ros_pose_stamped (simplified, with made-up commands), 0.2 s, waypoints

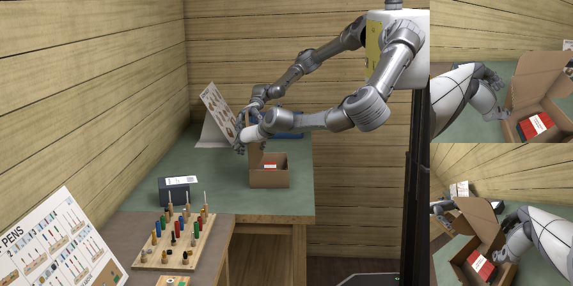R 579 -110 178, -24 74 -63, 96 28 -3, 53, tips 13 16 134, 25 86 136, 7 86 135, -11 87 131. L 589 124 175, -10 -67 -74, -99 14 1, 54, tips 13 -16 134, 25 -86 135, 6 -86 135, -11 -87 131. Base. Camera 648 1961 720, 4 -96 -27, -100 -3 -5
right_pose: {position: {x: 0.5786, y: -0.1105, z: 0.1779}, orientation: {x: -0.549, y: -0.717, z: -0.245, w: 0.352}}
right_gripper: {position: 0.0533}
right_thumb: {thumb_x: 0.0130, thumb_y: 0.0165, thumb_z: 0.1339}
right_index: {index_x: 0.0253, index_y: 0.0856, index_z: 0.1355}
right_middle: {middle_x: 0.0068, middle_y: 0.0864, middle_z: 0.1351}
right_ring: {ring_x: -0.0111, ring_y: 0.0866, ring_z: 0.1312}
left_pose: {position: {x: 0.5892, y: 0.1243, z: 0.1751}, orientation: {x: 0.611, y: -0.704, z: 0.233, w: 0.277}}
left_gripper: {position: 0.0535}
left_thumb: {thumb_x: 0.0130, thumb_y: -0.0164, thumb_z: 0.1335}
left_index: {index_x: 0.0249, index_y: -0.0861, index_z: 0.1350}
left_middle: {middle_x: 0.0065, middle_y: -0.0862, middle_z: 0.1353}
left_ring: {ring_x: -0.0111, ring_y: -0.0868, ring_z: 0.1313}
base: {forward: 0.0000, left: 0.0000, turn_left: 0.000}

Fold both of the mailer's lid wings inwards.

right_pose: {position: {x: 0.5785, y: -0.0951, z: 0.1773}, orientation: {x: -0.561, y: -0.701, z: -0.261, w: 0.356}}
right_gripper: {position: 0.0437}
right_thumb: {thumb_x: 0.0140, thumb_y: 0.0214, thumb_z: 0.1339}
right_index: {index_x: 0.0247, index_y: 0.0804, index_z: 0.1355}
right_middle: {middle_x: 0.0069, middle_y: 0.0814, middle_z: 0.1351}
right_ring: {ring_x: -0.0111, ring_y: 0.0817, ring_z: 0.1312}
left_pose: {position: {x: 0.5893, y: 0.1238, z: 0.1751}, orientation: {x: 0.612, y: -0.703, z: 0.233, w: 0.276}}
left_gripper: {position: 0.0534}
left_thumb: {thumb_x: 0.0130, thumb_y: -0.0165, thumb_z: 0.1345}
left_index: {index_x: 0.0248, index_y: -0.0854, index_z: 0.1350}
left_middle: {middle_x: 0.0065, middle_y: -0.0860, middle_z: 0.1353}
left_ring: {ring_x: -0.0111, ring_y: -0.0873, ring_z: 0.1313}
base: {forward: 0.0000, left: 0.0000, turn_left: -0.001}
